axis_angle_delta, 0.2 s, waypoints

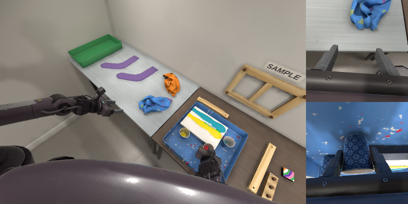R 352 -254 42, 62 -25 -74, 38 92 0, 52. L 458 292 171, 54 -39 -75, -59 -80 0, 72. Base. Camera 124 15 766, 56 11 -82, 19 -98 0

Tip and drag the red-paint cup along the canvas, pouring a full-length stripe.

right position: 0.1 -0.1 2.5; rotation: -0.37 0.27 0.89 1.7; gripper: 4.7
left position: 0.0 0.0 0.0
base: 0.0 0.0 0.0
